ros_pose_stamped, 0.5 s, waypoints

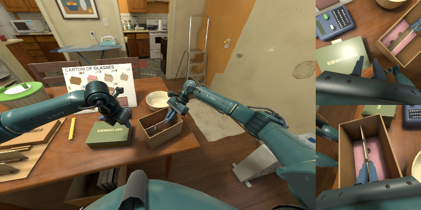R 487 -129 835, -23 57 -79, 92 39 1, 7. L 447 84 894, 25 -16 -96, -57 -82 -1, 27. Base. Head -9 40. Camera 113 -14 1267, 76 -12 -64, -16 -99 0
right_pose: {position: {x: 0.4871, y: -0.1289, z: 0.8352}, orientation: {x: -0.522, y: -0.787, z: -0.184, w: 0.271}}
right_gripper: {position: 0.0066}
left_pose: {position: {x: 0.4469, y: 0.0840, z: 0.8939}, orientation: {x: 0.943, y: -0.298, z: 0.143, w: 0.038}}
left_gripper: {position: 0.0270}
base: {forward: 0.0000, left: 0.0000, turn_left: 0.000}
head: {pan: -0.164, tilt: 0.697}

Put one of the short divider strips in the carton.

right_pose: {position: {x: 0.4871, y: -0.1289, z: 0.8353}, orientation: {x: -0.523, y: -0.787, z: -0.184, w: 0.270}}
right_gripper: {position: 0.0083}
left_pose: {position: {x: 0.4421, y: 0.2191, z: 0.8908}, orientation: {x: 0.988, y: 0.001, z: 0.155, w: -0.013}}
